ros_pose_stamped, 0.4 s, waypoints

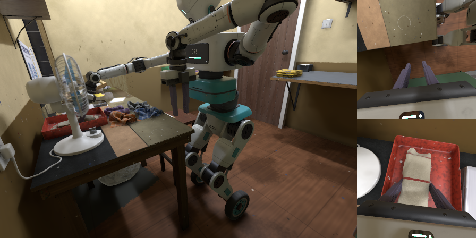R 730 -356 789, 48 0 -88, 0 -100 0, 88. L 373 194 901, 0 0 -100, -100 0 0, 40. Base. Camera 714 744 1134, -47 -79 -38, -84 53 -6
right_pose: {position: {x: 0.7295, y: -0.3561, z: 0.7892}, orientation: {x: -0.969, y: 0.002, z: -0.245, w: 0.002}}
right_gripper: {position: 0.0881}
left_pose: {position: {x: 0.3726, y: 0.1937, z: 0.9012}, orientation: {x: 0.708, y: -0.706, z: 0.000, w: 0.002}}
left_gripper: {position: 0.0400}
base: {forward: 0.0000, left: 0.0000, turn_left: 0.000}

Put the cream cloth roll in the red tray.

right_pose: {position: {x: 0.7298, y: -0.3379, z: 0.7820}, orientation: {x: -0.969, y: 0.002, z: -0.246, w: 0.002}}
right_gripper: {position: 0.0830}
left_pose: {position: {x: 0.3725, y: 0.1936, z: 0.9014}, orientation: {x: 0.708, y: -0.706, z: 0.000, w: 0.002}}
base: {forward: -0.0002, left: 0.0000, turn_left: 0.000}
